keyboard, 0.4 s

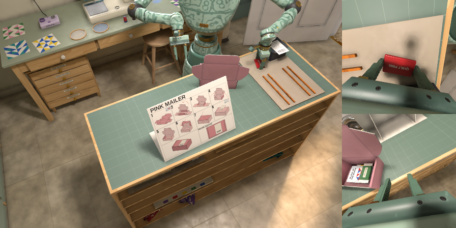R 16 1090 1200, 11 74 -66, -99 1 -15, 45. L 506 1199 1249, 0 100 0, -7 0 100, 79. Base. Camera 1220, -3 81 59, 100 4 0

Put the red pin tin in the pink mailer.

L> a9 r38 s5 j1 x4
